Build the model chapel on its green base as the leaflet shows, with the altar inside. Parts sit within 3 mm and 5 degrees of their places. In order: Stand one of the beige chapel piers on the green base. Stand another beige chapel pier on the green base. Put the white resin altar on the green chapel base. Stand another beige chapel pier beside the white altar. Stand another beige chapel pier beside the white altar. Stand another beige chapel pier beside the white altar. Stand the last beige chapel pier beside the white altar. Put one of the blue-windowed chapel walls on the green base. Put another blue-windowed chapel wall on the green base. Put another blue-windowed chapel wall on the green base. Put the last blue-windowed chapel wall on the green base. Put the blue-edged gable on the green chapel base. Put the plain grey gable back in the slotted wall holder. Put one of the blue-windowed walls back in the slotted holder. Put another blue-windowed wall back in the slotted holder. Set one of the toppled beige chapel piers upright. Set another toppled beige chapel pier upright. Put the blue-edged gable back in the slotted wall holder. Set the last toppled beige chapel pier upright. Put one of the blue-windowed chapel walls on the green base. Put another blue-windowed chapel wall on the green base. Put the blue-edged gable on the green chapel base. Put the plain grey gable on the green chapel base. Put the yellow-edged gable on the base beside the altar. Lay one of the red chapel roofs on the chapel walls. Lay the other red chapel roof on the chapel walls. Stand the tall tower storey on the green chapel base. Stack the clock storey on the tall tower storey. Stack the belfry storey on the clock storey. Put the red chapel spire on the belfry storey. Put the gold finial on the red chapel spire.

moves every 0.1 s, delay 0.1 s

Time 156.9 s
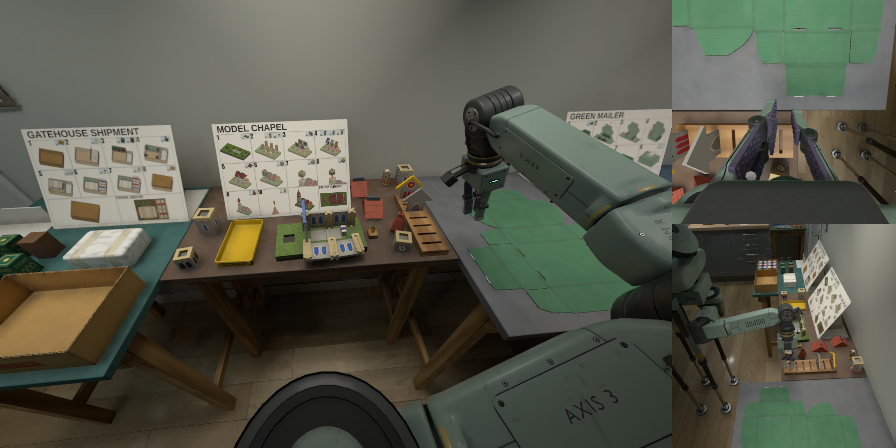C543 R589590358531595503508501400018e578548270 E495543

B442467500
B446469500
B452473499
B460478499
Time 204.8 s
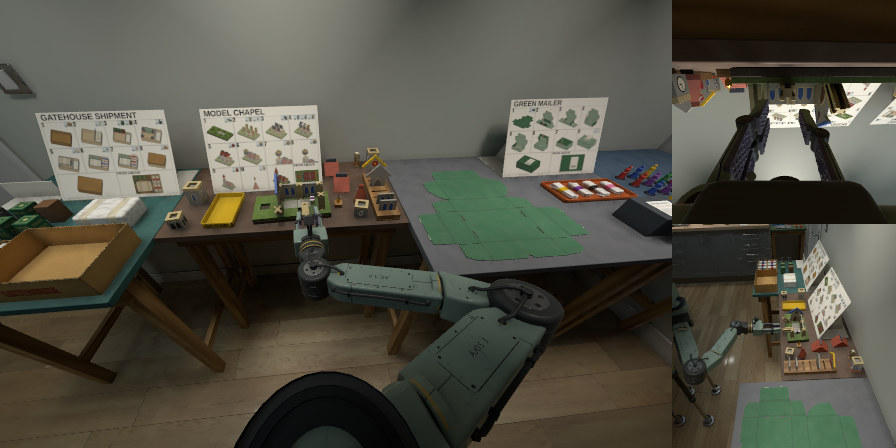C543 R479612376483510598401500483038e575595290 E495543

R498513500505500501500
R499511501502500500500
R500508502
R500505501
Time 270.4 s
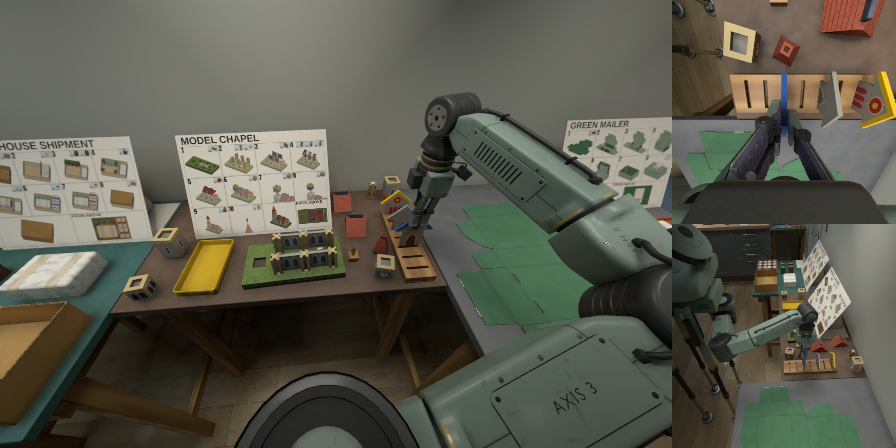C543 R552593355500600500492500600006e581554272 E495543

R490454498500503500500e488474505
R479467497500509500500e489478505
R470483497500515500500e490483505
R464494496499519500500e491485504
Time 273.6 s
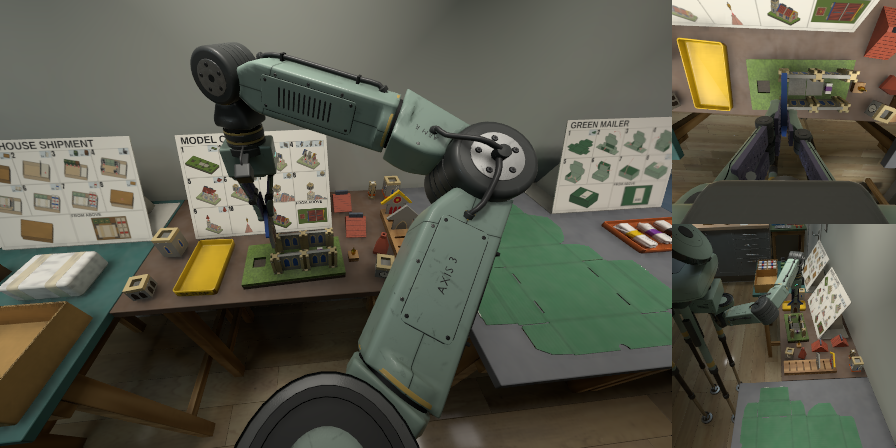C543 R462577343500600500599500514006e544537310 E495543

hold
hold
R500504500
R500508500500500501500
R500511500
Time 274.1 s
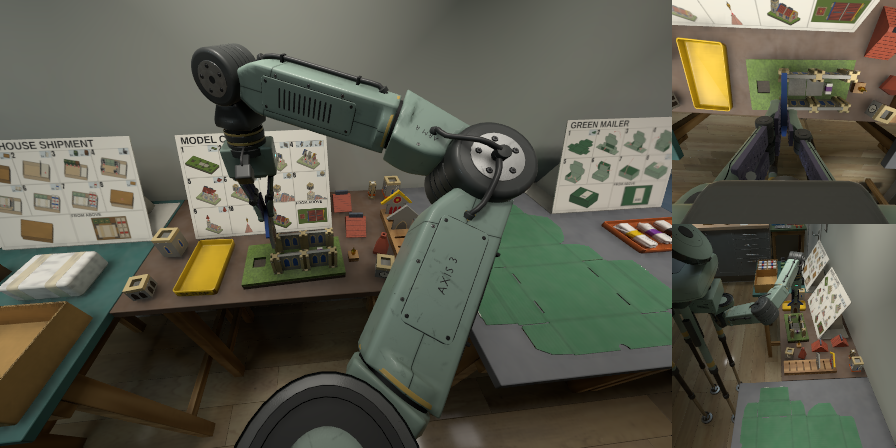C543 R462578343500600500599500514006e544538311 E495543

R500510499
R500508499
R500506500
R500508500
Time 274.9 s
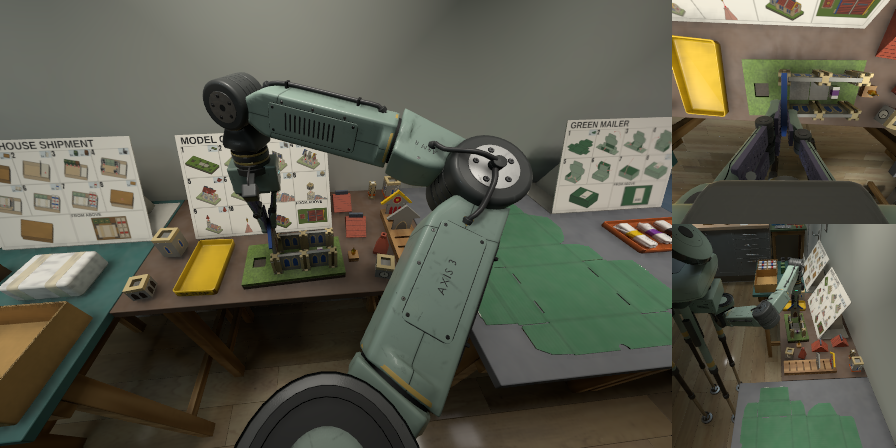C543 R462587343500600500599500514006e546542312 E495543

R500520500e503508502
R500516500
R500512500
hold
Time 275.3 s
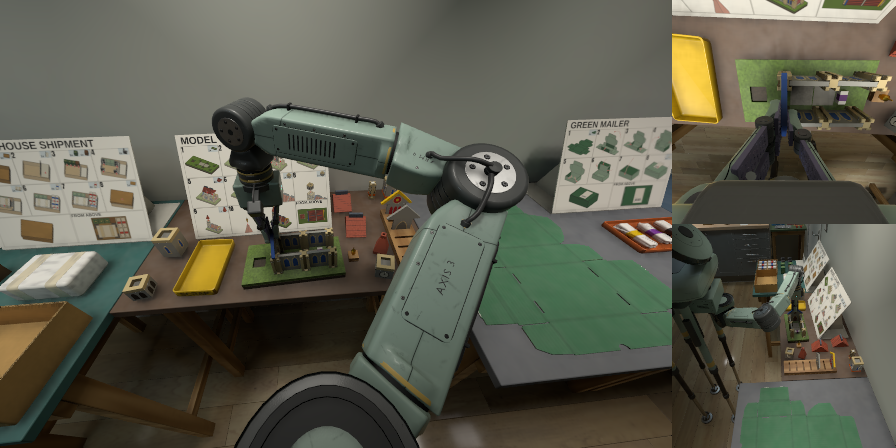C543 R462595343500600500599500514006e547545312 E495543

R500501500
hold
hold
R500501500500500500510
hold
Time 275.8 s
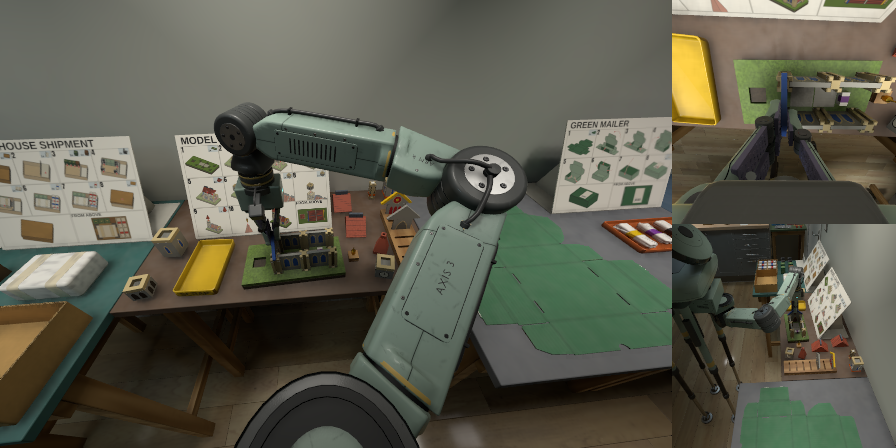C543 R462596343499600500599501514006e547545313 E495543

hold
hold
hold
hold
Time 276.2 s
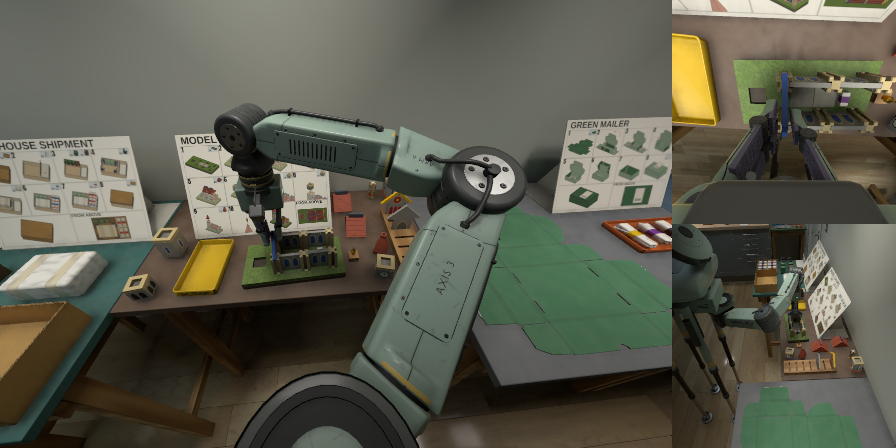C543 R462596343499600500599501514016e547546313 E495543

R500497500
R500492500
R500482500
R500472500
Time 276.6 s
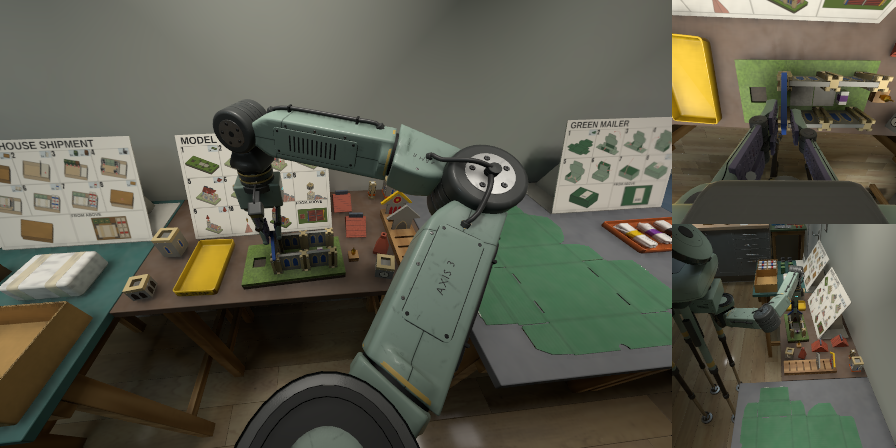C543 R462594343499600500599501514016e547545312 E495543

R506470502500497500500
R516474505500492500500e506494492
R527483510500487500500e514502491
R535493512500483500500e520511491
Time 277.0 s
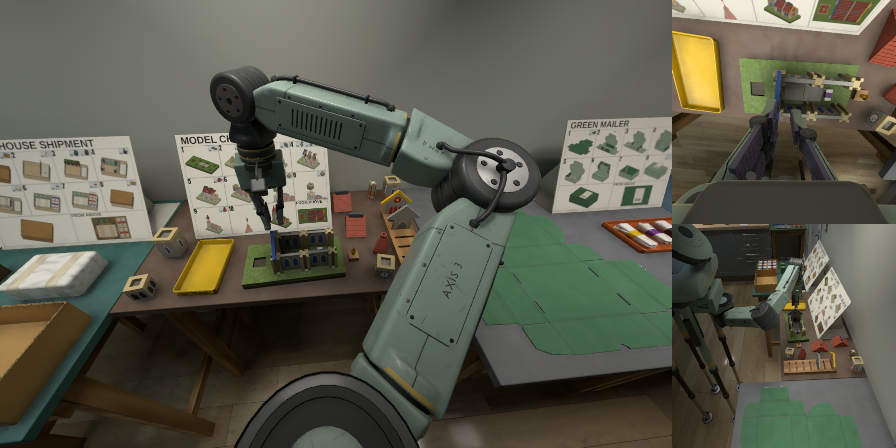C543 R467583344499600500598501521016e548542311 E495543

R540500514500481500500e522517491
R540503514500481500500e521518491
R538502514500481499500e519515490
R540502514500480499500e518505485
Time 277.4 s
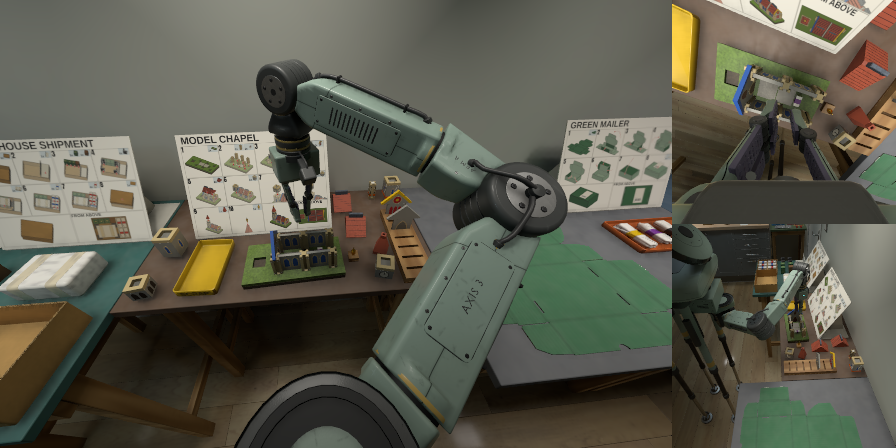C543 R482582350499600500589501546016e556548306 E495543

R540502513500480499500e517500482
R540502513500481500500e516501483
R539502514500481500500e514498482
R539502514500481499500e512498484
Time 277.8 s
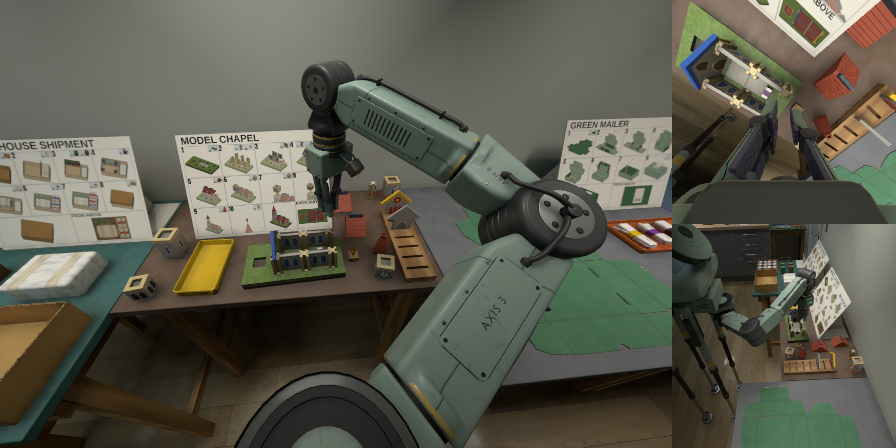C543 R499583355499600499572501569016e564550300 E495543

R539502513501481499500e511504488
R539502513501480500500e511502487
R538502514501480500500e508497487
R538501514501481499500e507500490
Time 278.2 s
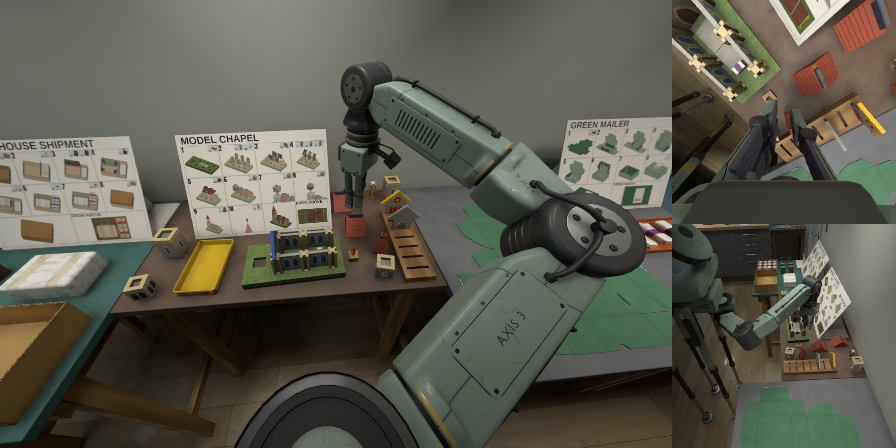C543 R515584361499600500551501586016e568551294 E495543

R540502514500481499500e506505494
R539503514500480499500e505501493
R538503513501480500500e504496491
R540502513501480500500e503499495
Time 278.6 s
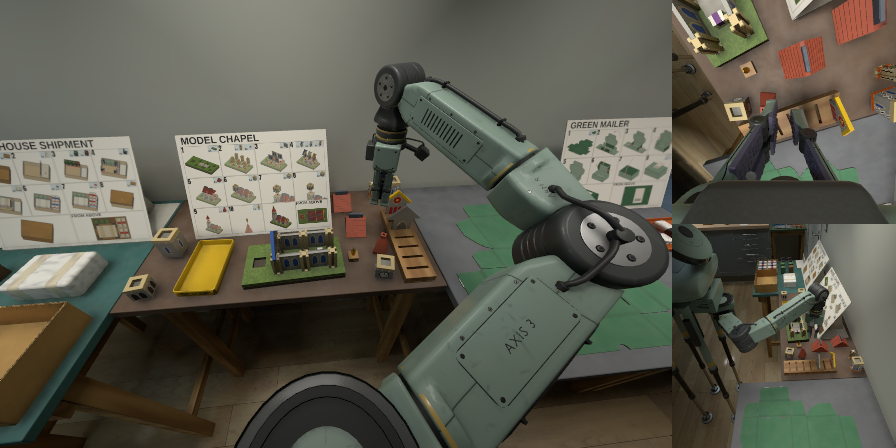C543 R531585367500600499525501597016e571551290 E495543

R538502513501482499500e503505499
R535504513500483499500e502507501
R528506510500485499500
R518507506501490500500
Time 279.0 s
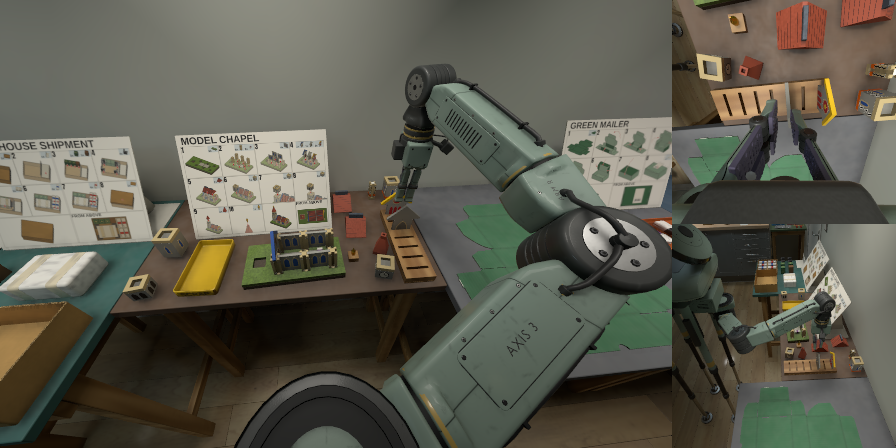C543 R547586372500600499499501600016e572552289 E495543

R509507503501495500500
R504507502
R502507501500499499500
R501505501
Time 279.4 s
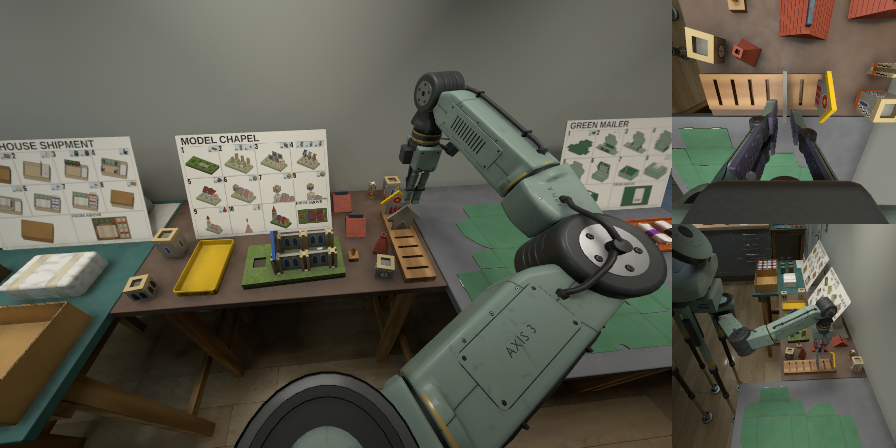C543 R551589373500600500492500600016e573555289 E495543

R500503500
hold
hold
hold
R500504500e500497498
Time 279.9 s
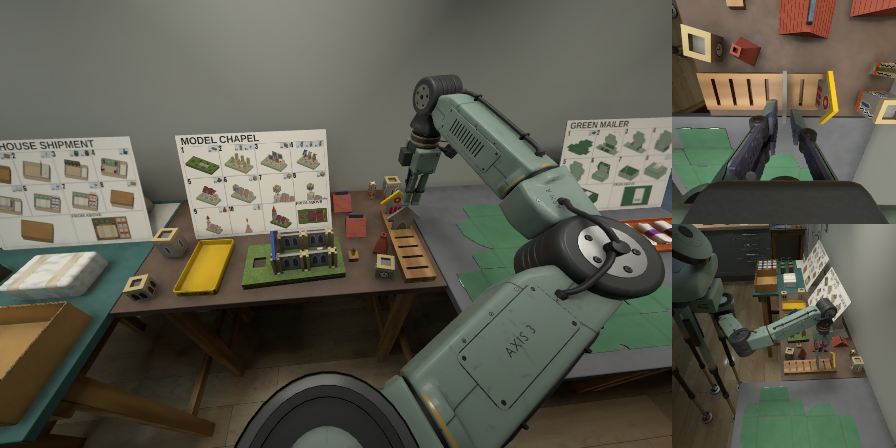C543 R551591373500600500492500600016e573556289 E495543

R500509500500501500500e500494497
R500516500e501495496
R500520501e503501495
R500519501
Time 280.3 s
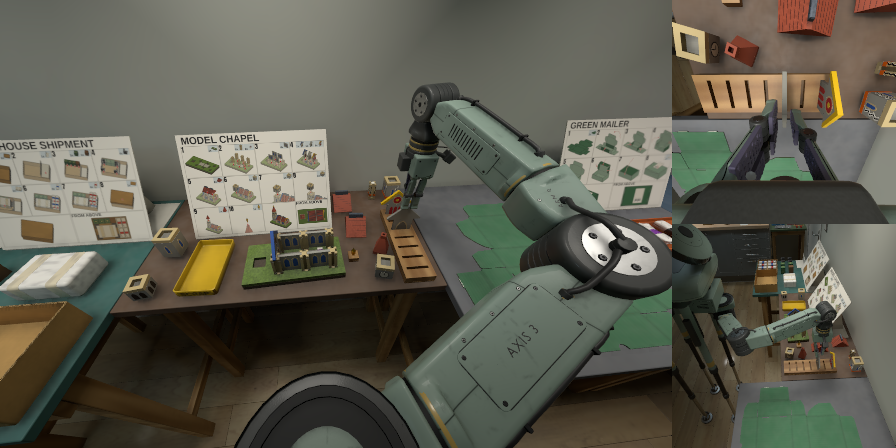C543 R551595373500600500492500600016e573554288 E495543

R500515500
R500508500
R500504500
hold
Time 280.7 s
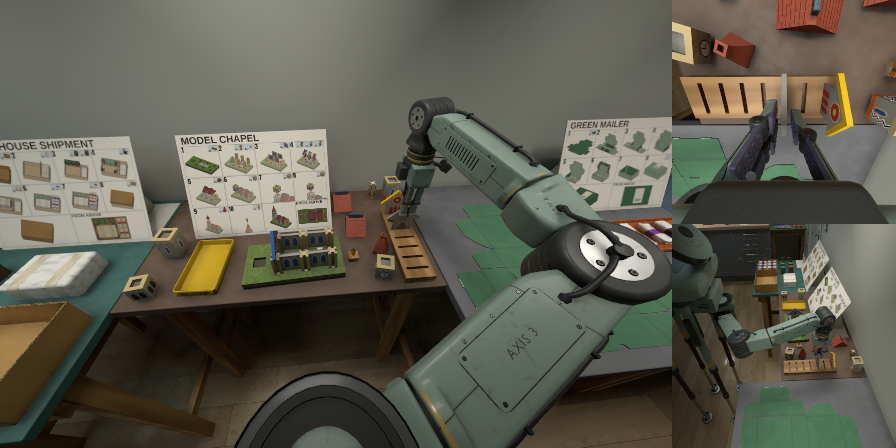C543 R551600373500600500492500600016e574556288 E495543

R500501500500500500484
hold
hold
hold
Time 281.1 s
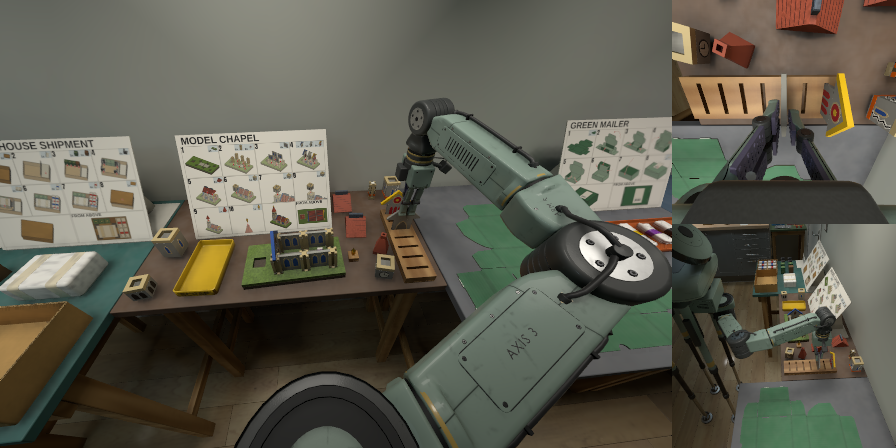C543 R551601373500600500492500600007e575557288 E495543

hold
hold
hold
hold
R500495500
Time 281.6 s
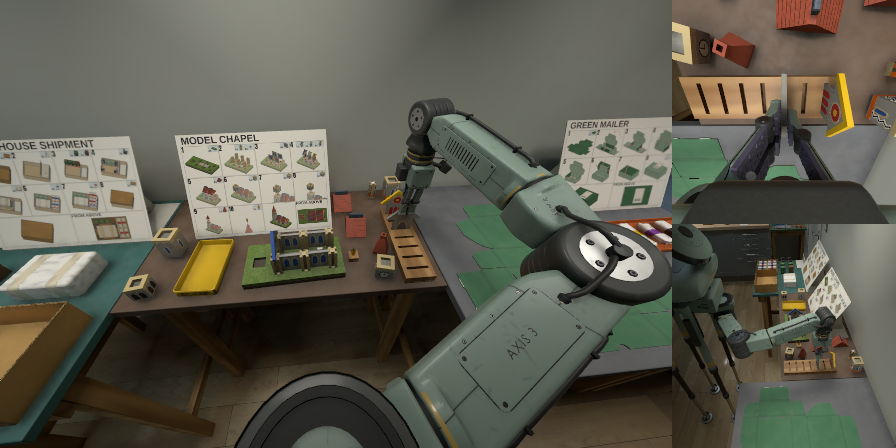C543 R551601373500600500492500600006e575557288 E495543

R500490500
R500485500
R499482499
R497475499500502500500e495487500
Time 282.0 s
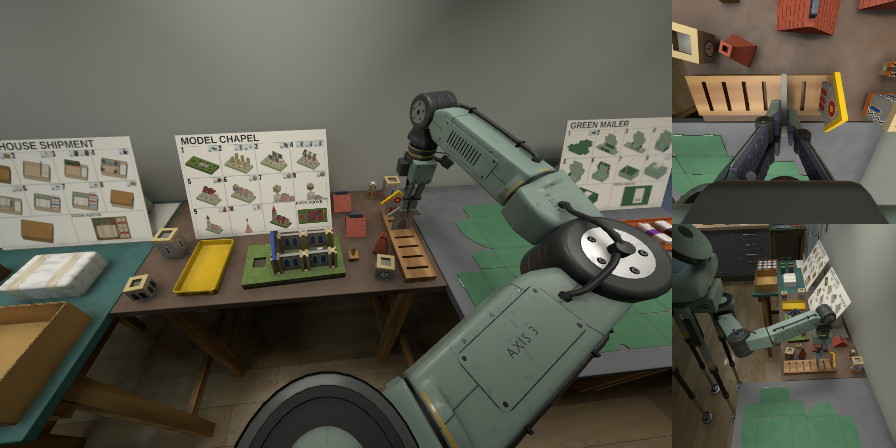C543 R551597373500600500492500600006e574555288 E495543

R493468498500504500500e492481501
R484465494500509500500e491478500
R475467490500515500500e492480499
R470477488500519500500e493482497
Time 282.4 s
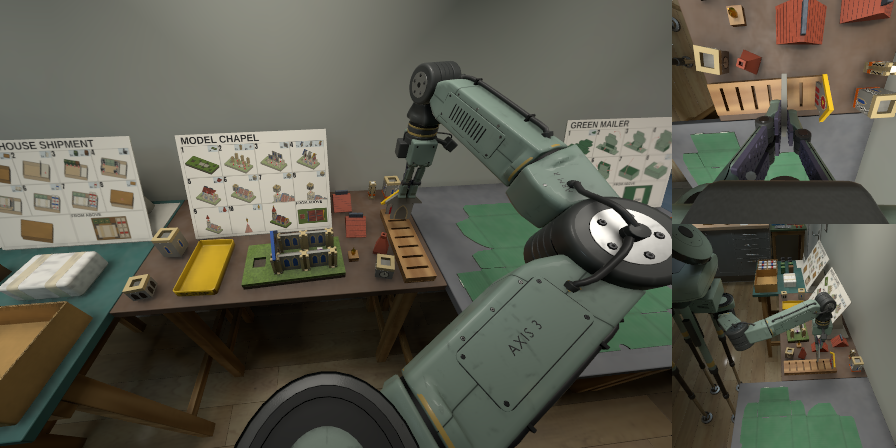C543 R546584372500600500502500600006e571548288 E495543

R469486488500520500500e494485497
R469493487499520500500e495487497
R468495487499519501500e496489498
R468497487500519501500e496490498
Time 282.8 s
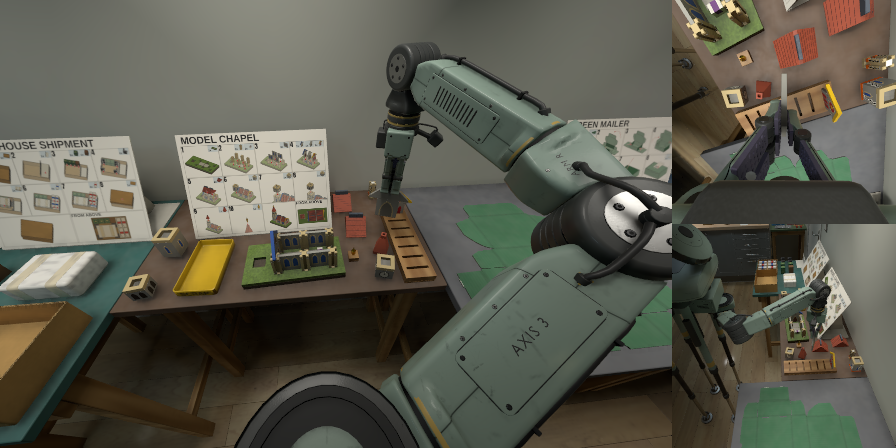C543 R533578366501600500530500595006e569542287 E495543

R467498487500520500500
R468498487500520500500e496498504
R468497487500519501500e496500506
R469497488500519501500
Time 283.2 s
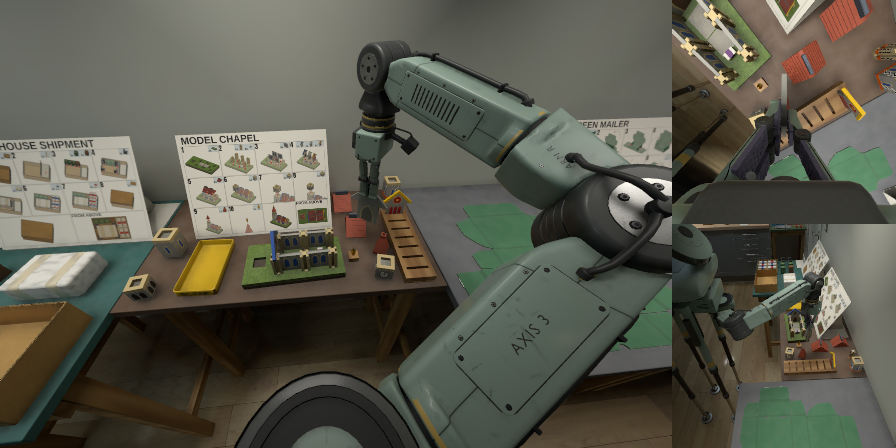C543 R520577361501600501555499583006e567538287 E495543

R468497487499520500500e493497508
R468496487499519500500e494501510
R468497488500520501500e493499509
R468497488500520501500e492500511
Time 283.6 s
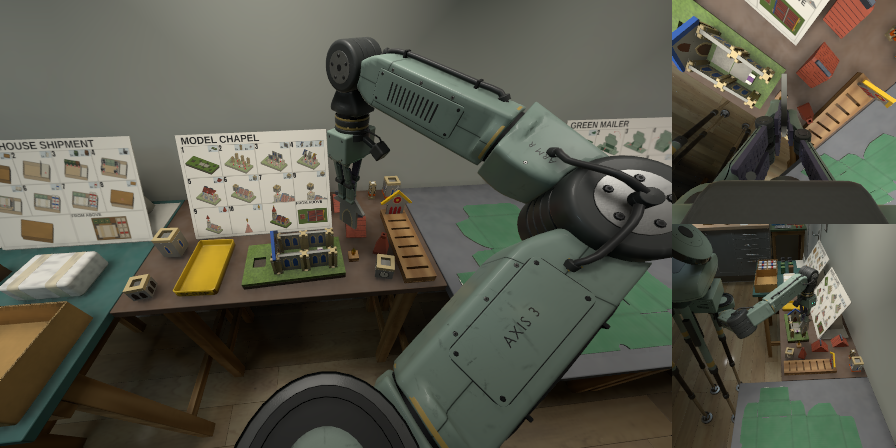C543 R508576357501600500574500568006e565538290 E495543

R469497487500519500500e491499511
R468498487500519500500e490498511
R468497488500520500500e489500513
R469497487500519500500e489502515
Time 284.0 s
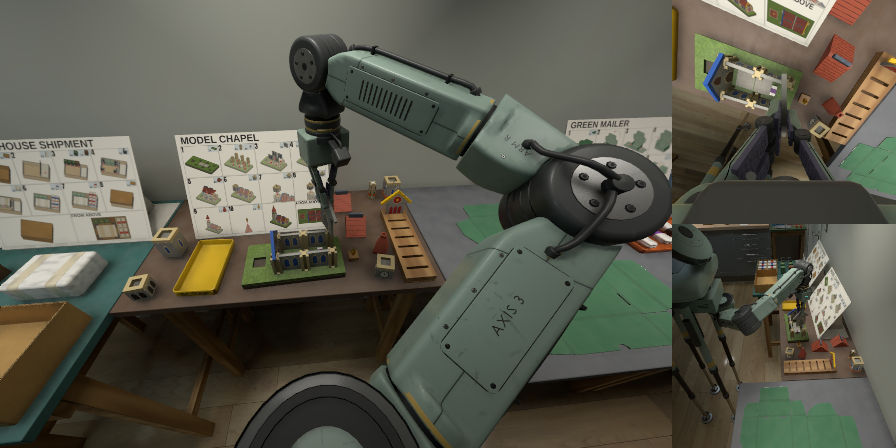C543 R493575351501600500591499541006e561537294 E495543

R470498488499517501500e489505517
R476500491500514501500e491503512
R484503494500511500500
R491504496500508500500
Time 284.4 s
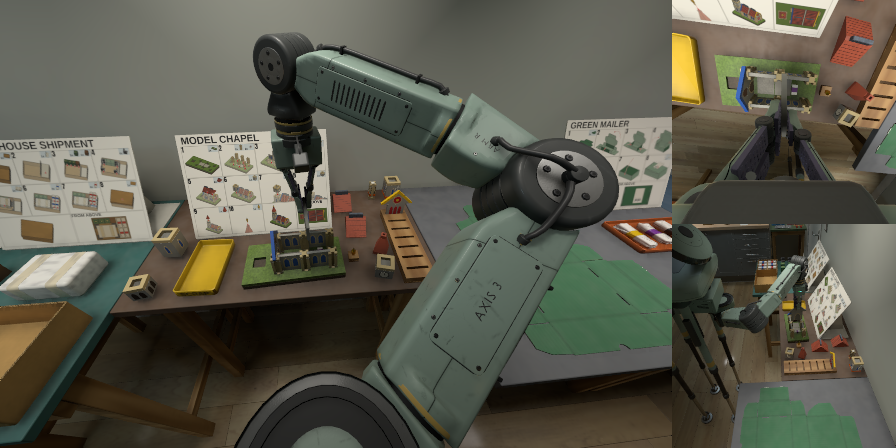C543 R482574346500600500598500520006e556538300 E495543

R494503498
R497504499500502500500
R498504499
R499504499
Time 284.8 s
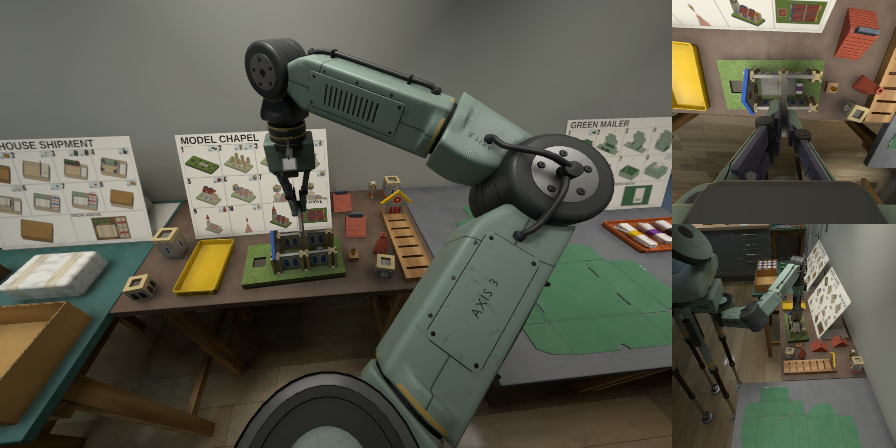C543 R480576346501600500599499513006e555537301 E495543

hold
R500502500
hold
hold
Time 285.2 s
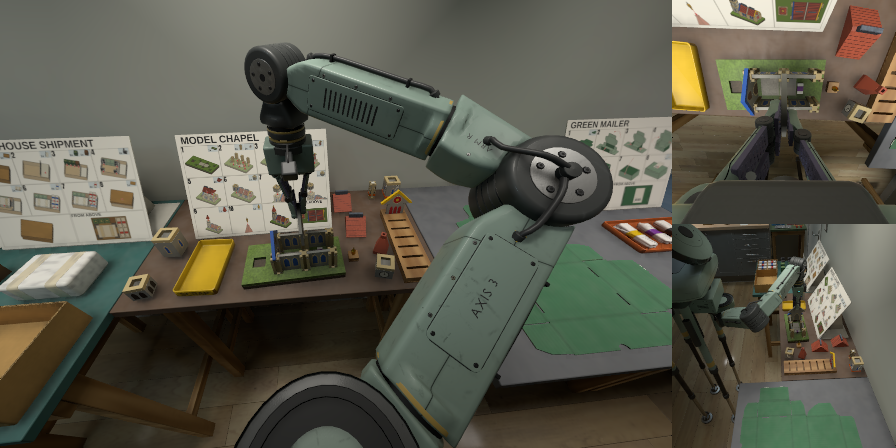C543 R480577345501600500599499513006e555537301 E495543

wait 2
R500504500500500501500
R500508500
R500510501
R500509501
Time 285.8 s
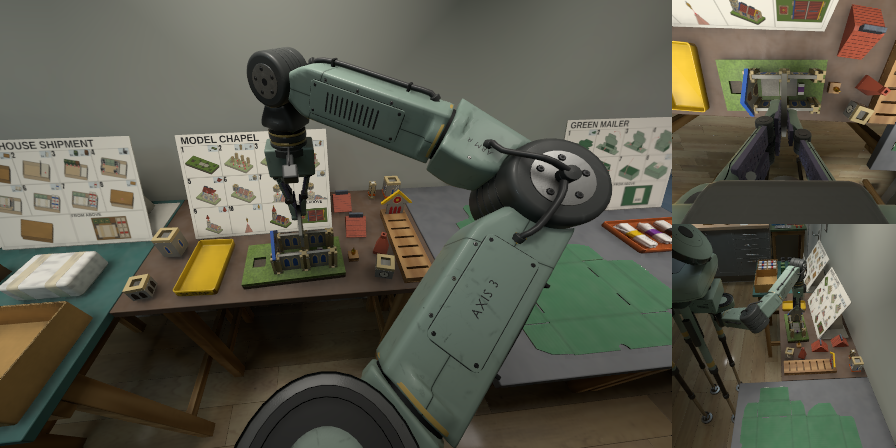C543 R480579345500600500599500513006e556539301 E495543

R500508500499500501500
R501507499
R501509500500500500500
R500512500
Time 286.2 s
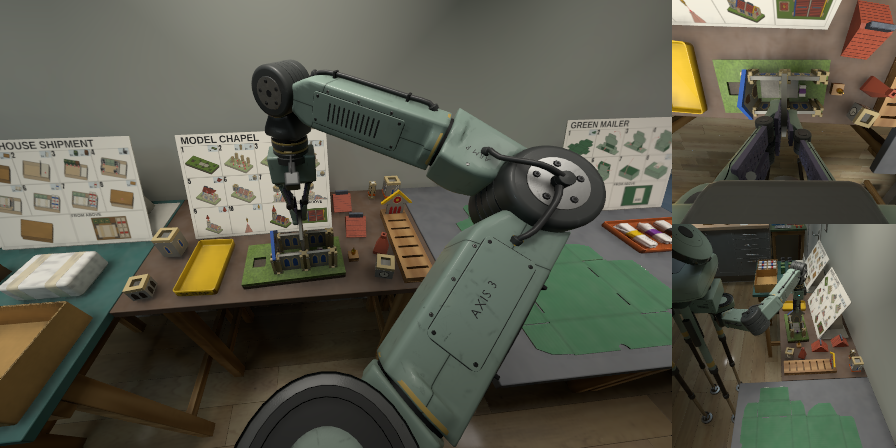C543 R480582346499600499599501513006e557541301 E495543

R499516500e502504501
R500519500e503505501
R500521500e504507501
R500520500e504509501
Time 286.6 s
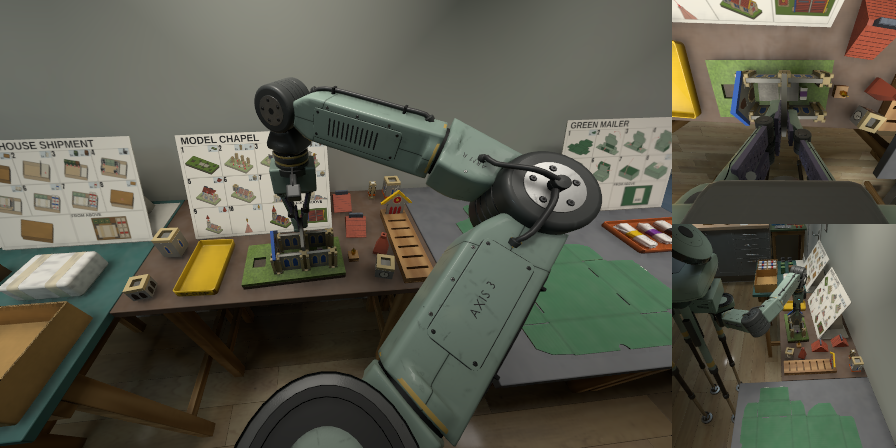C543 R480589346500600500599501513006e558543302 E495543

R500516500e503507501
R500511500
R500506500
hold
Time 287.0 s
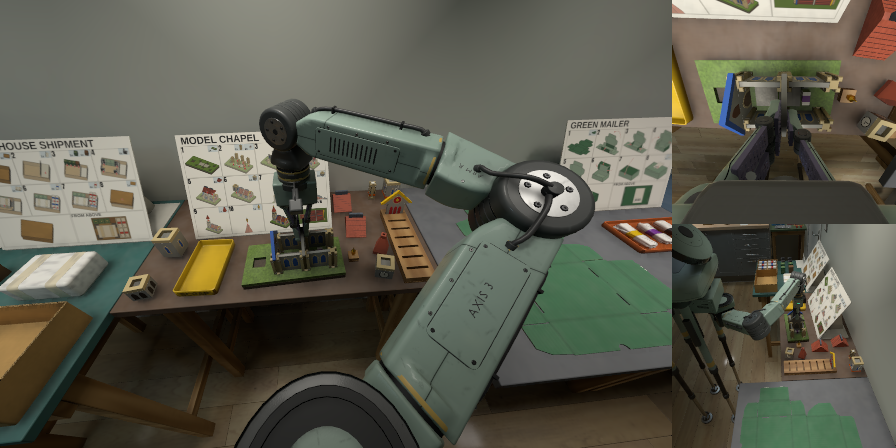C543 R480596346499600500599501513006e559546303 E495543

hold
R500500500500500500510
hold
hold
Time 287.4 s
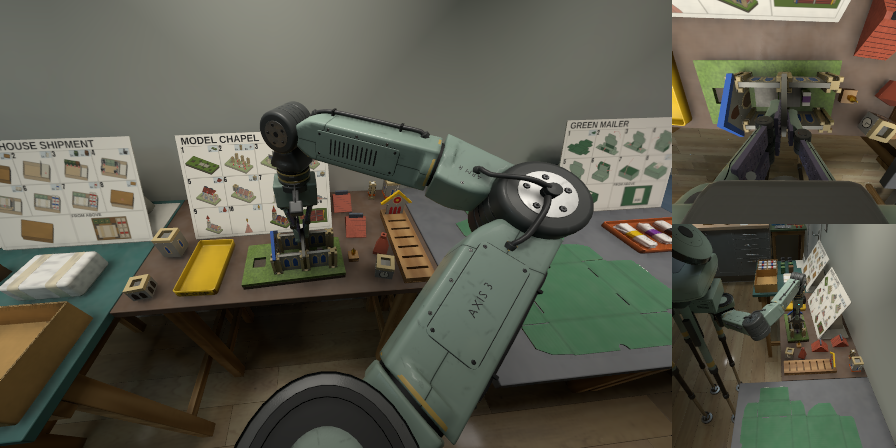C543 R480596346499600500599501513008e559546303 E495543

hold
hold
hold
R500497500
